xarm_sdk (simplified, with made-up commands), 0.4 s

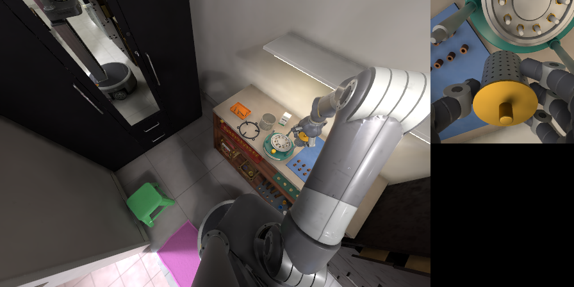R 653 76 172, 15 -15 -98, 70 71 1, 52, tips 0 -36 175, 30 28 177, 0 40 179, -30 27 177. Base. Camera -10 198 906, 37 30 -88, 64 -77 0
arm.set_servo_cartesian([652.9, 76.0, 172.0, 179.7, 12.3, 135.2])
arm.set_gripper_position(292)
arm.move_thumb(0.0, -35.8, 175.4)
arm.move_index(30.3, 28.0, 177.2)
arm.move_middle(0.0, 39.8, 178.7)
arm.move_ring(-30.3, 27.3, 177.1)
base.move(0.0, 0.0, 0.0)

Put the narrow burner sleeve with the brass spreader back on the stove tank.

arm.set_servo_cartesian([621.3, 148.1, 187.8, 179.8, 12.1, 129.5])
arm.set_gripper_position(210)
arm.move_thumb(0.0, -27.2, 173.7)
arm.move_index(30.3, 27.4, 177.0)
arm.move_middle(0.0, 25.9, 176.1)
arm.move_ring(-30.3, 27.1, 177.1)
base.move(0.1, 0.0, 0.0)
